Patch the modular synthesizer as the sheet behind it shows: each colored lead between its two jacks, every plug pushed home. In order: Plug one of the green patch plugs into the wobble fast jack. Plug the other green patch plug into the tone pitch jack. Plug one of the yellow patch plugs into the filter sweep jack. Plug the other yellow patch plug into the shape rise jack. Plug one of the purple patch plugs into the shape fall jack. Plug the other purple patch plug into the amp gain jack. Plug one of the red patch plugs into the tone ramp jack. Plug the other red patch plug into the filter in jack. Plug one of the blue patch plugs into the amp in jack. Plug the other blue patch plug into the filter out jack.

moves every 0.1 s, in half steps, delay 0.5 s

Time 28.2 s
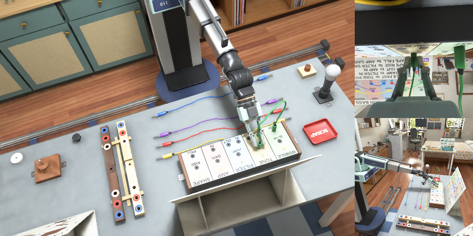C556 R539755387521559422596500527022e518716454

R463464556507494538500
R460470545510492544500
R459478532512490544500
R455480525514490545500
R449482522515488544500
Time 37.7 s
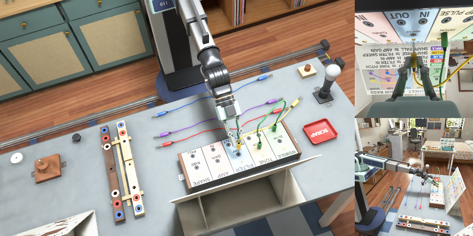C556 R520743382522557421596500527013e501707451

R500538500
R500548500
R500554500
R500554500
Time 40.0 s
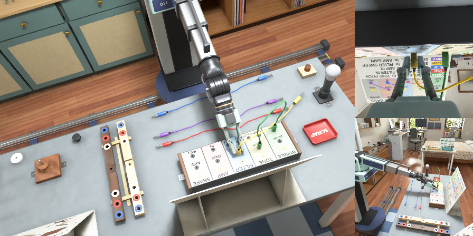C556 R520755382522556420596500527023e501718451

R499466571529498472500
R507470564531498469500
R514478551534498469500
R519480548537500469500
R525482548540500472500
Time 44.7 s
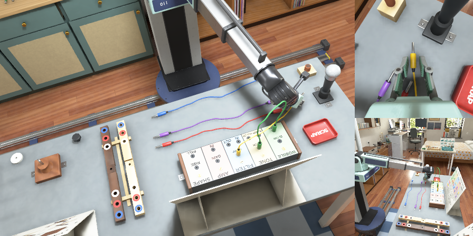C556 R584770439542580543572500430026e548719435

hold
hold
hold
R487470493489498494500
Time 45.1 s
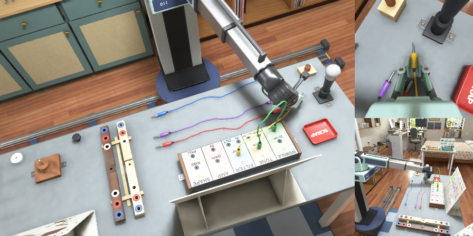C556 R584770439542580543572500430015e548719435

R473440487476494487500
R455424480466490483500
R444430474461488483500
R434442464458488483500
R424444457455488486500
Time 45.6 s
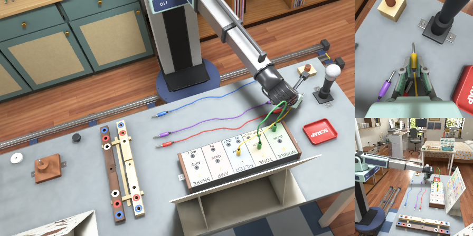C556 R584770439542580543572500431013e548720435

R411448450455486488500
R403450441456486493500
R396454437456486495500
R392460433458486497500
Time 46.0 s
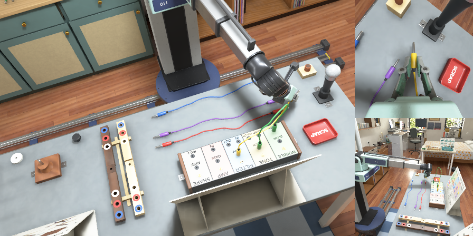C556 R576758435548583529575479437013e539709440

R387464431456486498500
R387468428458486500500
R386470427459486501500
R386472427459486504500
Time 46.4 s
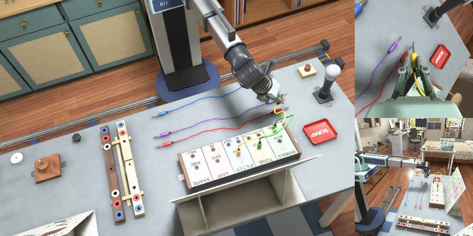C556 R560749426552585511577459452013e524699443

R385476426458488505500
R386482427456488507500
R389486427456488510500
R393490428455490511500
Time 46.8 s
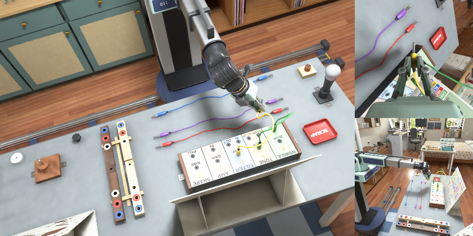C556 R541742413553584494580447471013e506693442

R399492431455492514500
R406496436456492515500
R414500439456494518500
R423502444457494522500
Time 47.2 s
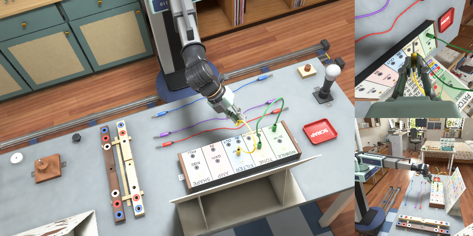C556 R521738400552582476583445492013e489691439

R430506449459496524500
R438508454460498525500
R445512459460498528500
R452514463463500531500
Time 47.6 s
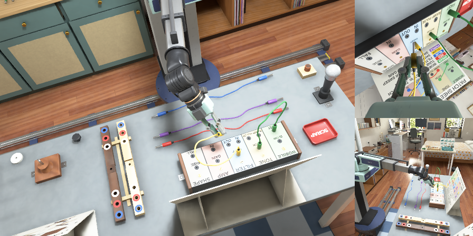C556 R503737388548577458587452511013e476692437

R461516466466500534500
R468520470469502534500
R479524476476502527500
R486522483484502518500
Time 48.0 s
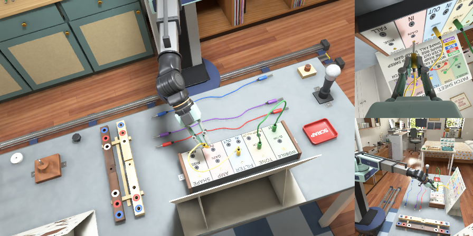C556 R491738379538570440592469523013e469695438

R493516490
hold
hold
hold
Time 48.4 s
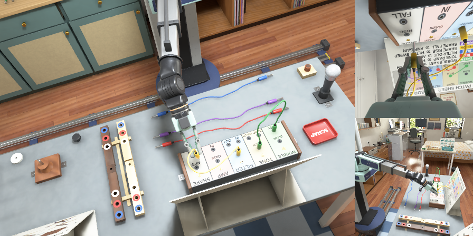C556 R484741373525563427596493528013e469701440

R497514500
R496526499
R496534499
R497534500
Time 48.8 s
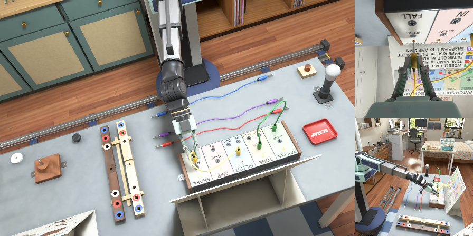C556 R483744372521561423596500527013e470706440

R499540501
R499548501
R499554499
R497556500
R497550500
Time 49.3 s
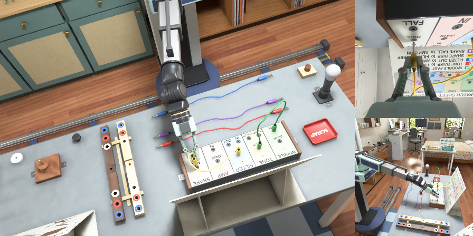C556 R482747371521561423596500527013e469709440

R497534500
R497516500
R497506500
R497504500
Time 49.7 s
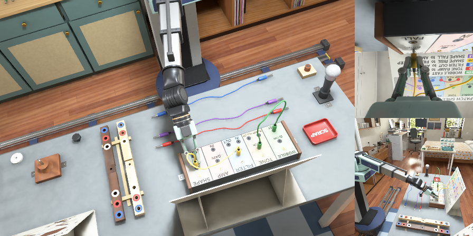C556 R483753371522559422596500527013e469715440

hold
hold
R500500500500500500500
hold
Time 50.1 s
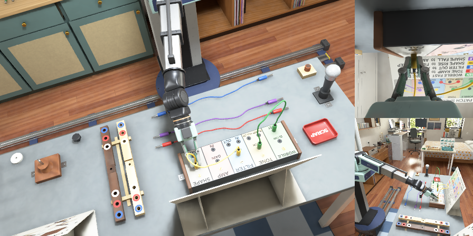C556 R483756371522558422596500527013e469718440

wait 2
R499500499500500500510
R499500499500500500509
hold
R500500500
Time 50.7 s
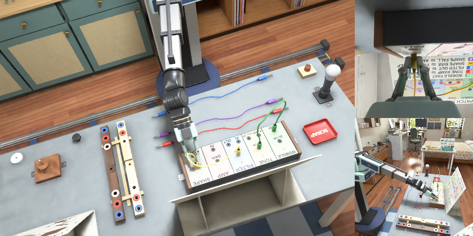C556 R483756371522560423596500527013e469717440

hold
hold
hold
hold
hold
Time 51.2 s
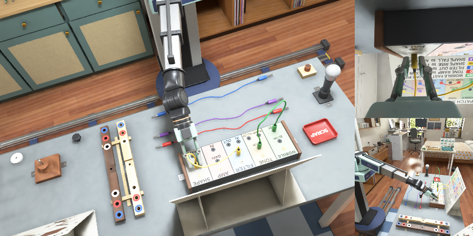C556 R482756371522560423596500527023e469717440

R490486530504498516500
R478472558505496528500
R475466569508494540500
R477472559508492542500
R480480548511492545500
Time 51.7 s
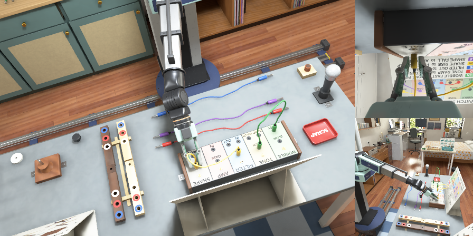C556 R483756371522560423596500527022e469717440

R481480544512490544500
R481482544515488544500
R480484542517486543504
R480486542518486541500
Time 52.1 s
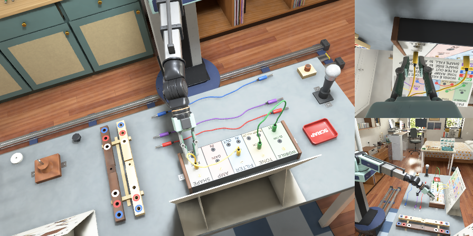C556 R479751380514565425594515530022e470711446

R480488542518484541500
R478490541521482541500
R477492539522482540500
R478494538522480537500
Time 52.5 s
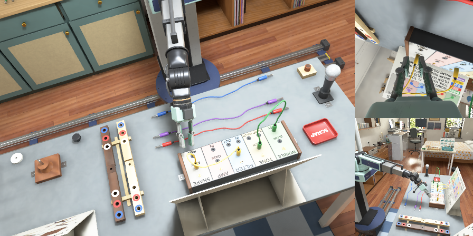C556 R476748388500572431585536538022e474704452

R478498538524480536500
R479500535525478534500
R479502532525478534500
R479504532524476533500
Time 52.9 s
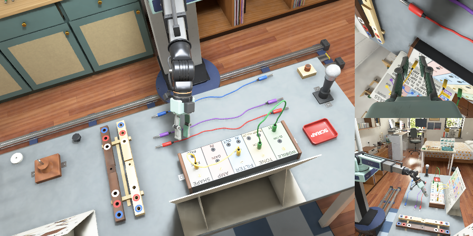C556 R472746395488578439569551551026e477699455

R480506531525476531500
R481510530525474531500
R481512527525474531500
R481514524527474530500
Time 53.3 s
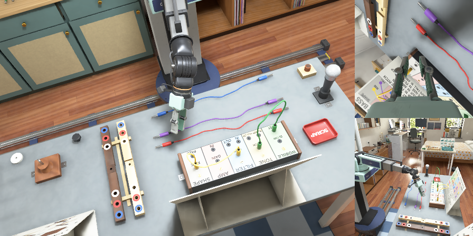C556 R468745402477583449550555567026e478697456

R481516521527476530500
R484518518527476530500
R486520517528476529500
R489522514528476529500
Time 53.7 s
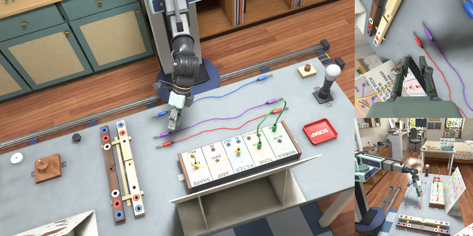C556 R465747407468584457528552581026e480696456

R490524513531476529500
R493524510532476527500
R493526507534476526500
R494528506534478526500
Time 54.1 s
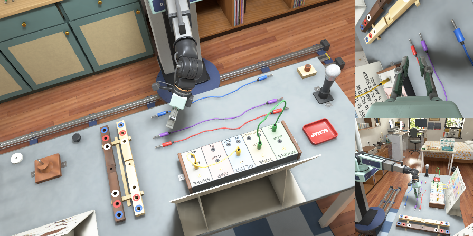C556 R462750411459584465506541591026e482699456

R496530501534480523500
R499530501525486517500
R499530501518490510500
R499520501
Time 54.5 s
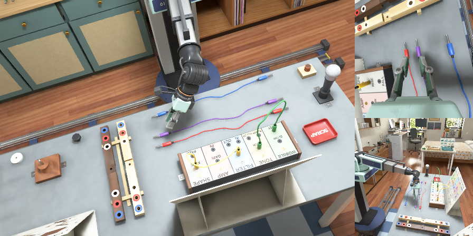C556 R460754413449582474487523596026e485703453

hold
R500502500
hold
hold
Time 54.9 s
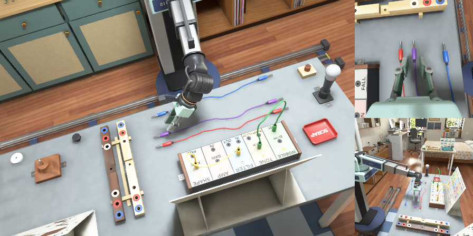C556 R459759414442579482474503597026e488709448

R479526490
R462548484
R463554483
R480540491
R494520497
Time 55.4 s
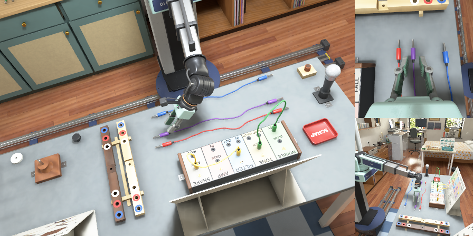C556 R459761414441579483473500596026e489711447

hold
R500502500
R500500500500500500474
hold
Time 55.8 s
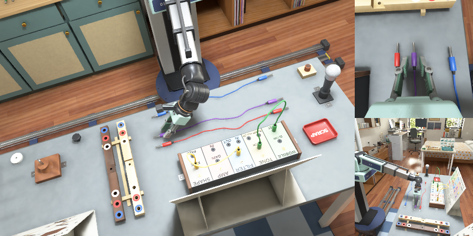C556 R454768411441579483473500596026e485717445

hold
hold
hold
hold
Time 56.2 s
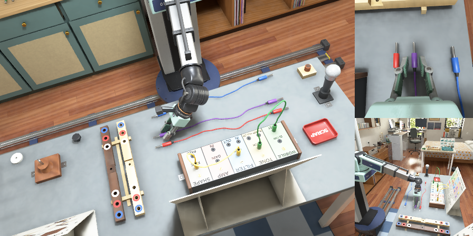C556 R454770411441579483473500596026e484719445

R503470500489506494500
R504442499477512489500
R506428497469518480500
R507436493466520477500
R510448490468522476500
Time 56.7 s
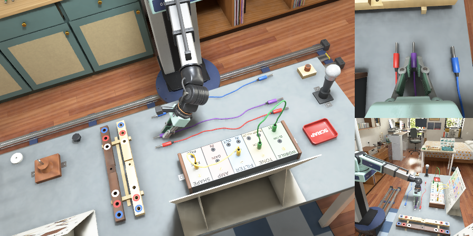C556 R454770411441579483473500596013e484719445

R513452487468522476500
R514454486469524474500
R516456482469524471500
R519458482472524471500
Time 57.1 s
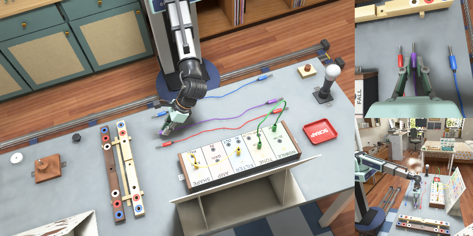C556 R455762411445580478479512597013e483712448

R521460479473524470500
R524462476473526470500
R524466473473526470500
R526468472473526470500
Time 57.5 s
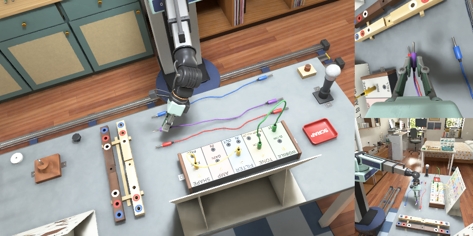C556 R457753409453583469495532594013e480703451

R526470472475524469500
R527474473475524469500
R527476471476524467500
R527480471476524467500
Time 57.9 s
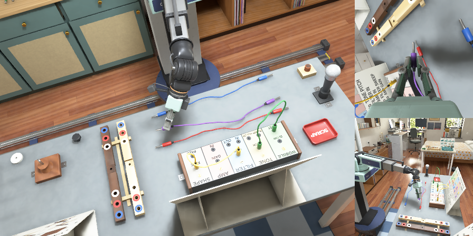C556 R460746405463585462517547587013e479696452

R527484471476524467500
R526488472476522464500
R527492473476520464500
R524494473478520463500
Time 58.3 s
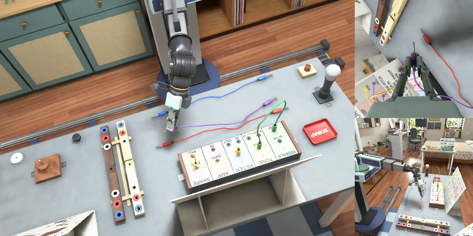C556 R465740401472584453539554575013e478691452

R523498475479518462500
R521500476481518460500
R520502478481516460500
R520504478482516459500
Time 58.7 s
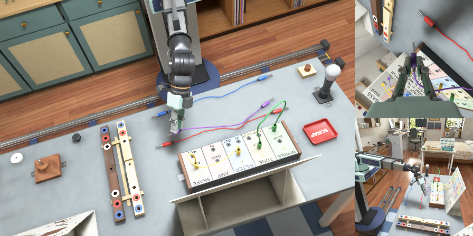C556 R470737395482581445560554560013e478690452

R519508479483514457500
R514512480486512457500
R513514482488510456500
R511516483489510455500
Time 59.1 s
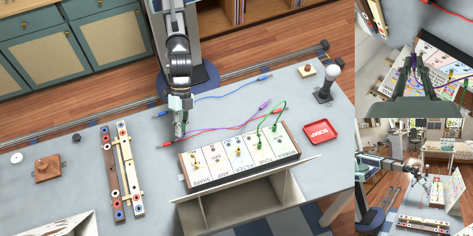C556 R474737391493577436577545545013e476692452

R511520483492508455500
R510522485495506466500
R507522487497504477500
R504516493
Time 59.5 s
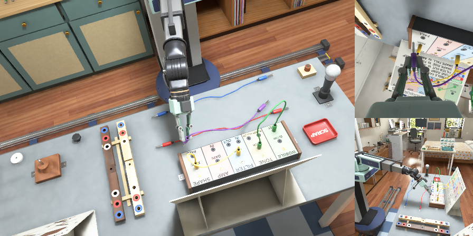C556 R477738387505570429590527534013e473696452

hold
hold
hold
R501516499
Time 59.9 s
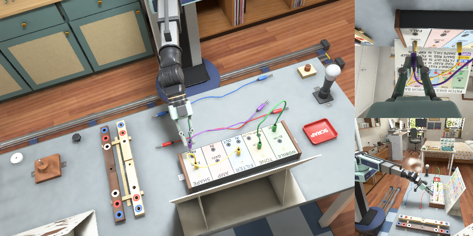C556 R479741384519563425596505528013e468702452

R500530497
R500540497
R500536500
R500524500
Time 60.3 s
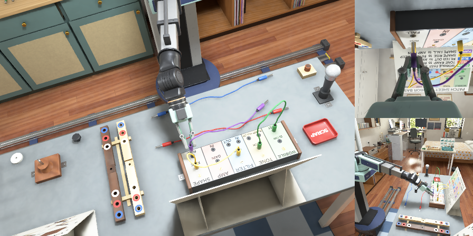C556 R480743383521562424596500527013e467705451

hold
R500504500
hold
hold
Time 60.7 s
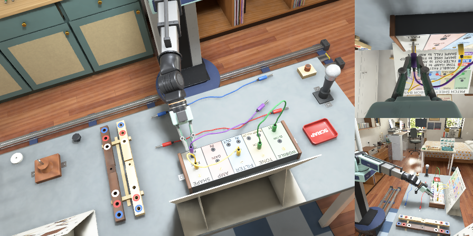C556 R480747383521562424596500527013e467708451

R500520500
R500536500
R500552500
R500554500
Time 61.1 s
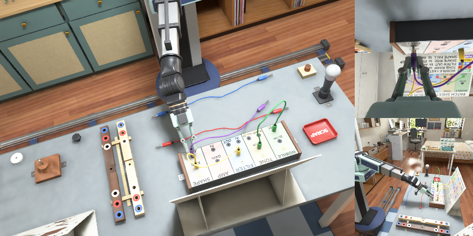C556 R480750383521562424596500527013e467711451

R501548499
R501532499
R501522499
R501512499
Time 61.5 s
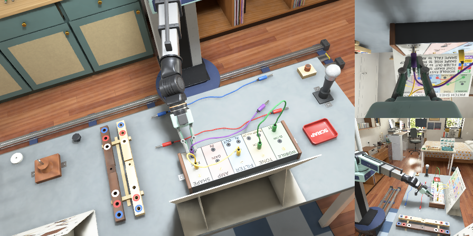C556 R480752383521561424596501527013e467713451

R501508499
hold
hold
R500502500500500500500
